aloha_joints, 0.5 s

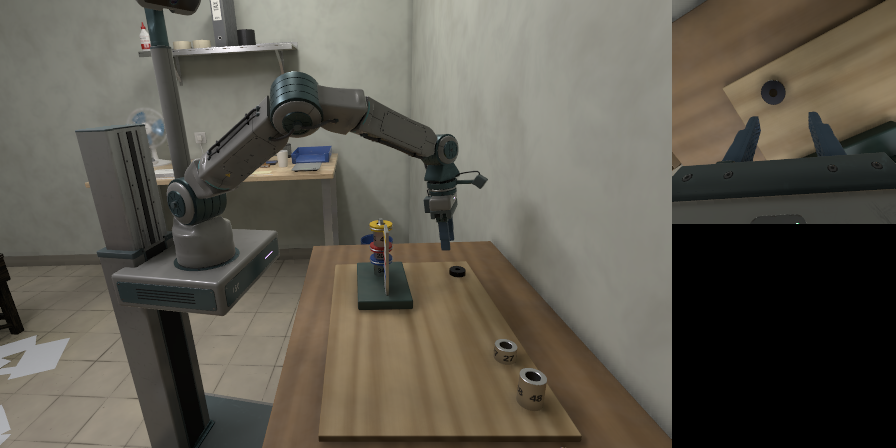R joints 20 53 53 84 129 -61 54, 667 108 968, 14 -3 -99, -17 -98 0, 55. Torso joints 544. Camera 625 -802 1328, -24 91 -33, 97 24 -5
[0.353, 0.922, 0.931, 1.459, 2.244, -1.070, 0.935, 0.50, 0.544]

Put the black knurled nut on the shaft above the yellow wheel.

[0.255, 1.129, 0.913, 1.193, 2.263, -1.202, 0.730, 0.50, 0.544]
